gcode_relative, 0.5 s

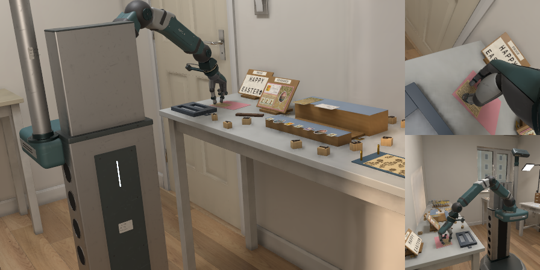R 245 -652 818, -2 8 -100, 25 -96 -9, 14, tips 15 26 124, 15 66 125, 6 43 75. Base. Camera -1482 524 1283, 81 -51 -28, -55 -83 -8

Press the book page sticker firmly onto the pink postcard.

G91 G1 X-0.5 Y7.8 Z13.8 A0.0 B0.0 C0.0 S14.4
M100 (index) -0.1 1.7 0.4
